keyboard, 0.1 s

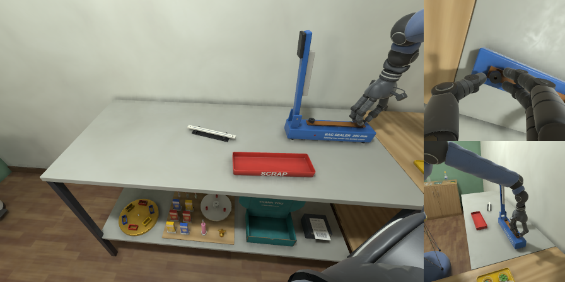R 649 485 708, 0 100 1, -97 0 -24, 32, tips 0 -28 176, 15 27 178, -15 27 178. Camera 589, 0 65 76, 100 1 0

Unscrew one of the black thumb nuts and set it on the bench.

> s1 e11 x1
